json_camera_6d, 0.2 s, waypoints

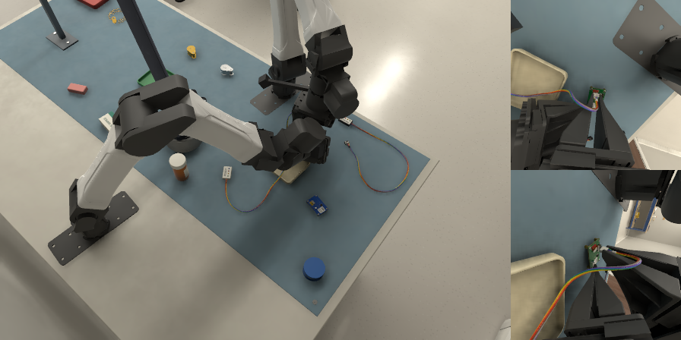R 125 -96 998, 55 -30 78, 6 -91 -40, 0. L 102 -127 997, -3 51 86, 44 -77 47, 9. Camera 823, -1 -52 -85
{"right": {"position": [0.125, -0.096, 0.998], "rotation": [-0.830, -0.272, 0.487, 0.064, -0.914, -0.401], "gripper": 0.000}, "left": {"position": [0.102, -0.127, 0.997], "rotation": [-0.899, -0.391, 0.199, 0.437, -0.768, 0.468], "gripper": 0.009}}

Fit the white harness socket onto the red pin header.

{"right": {"position": [0.124, -0.094, 1.000], "rotation": [-0.832, -0.276, 0.480, 0.076, -0.915, -0.396], "gripper": 0.000}, "left": {"position": [0.102, -0.126, 0.998], "rotation": [-0.897, -0.404, 0.177, 0.438, -0.770, 0.465], "gripper": 0.000}}
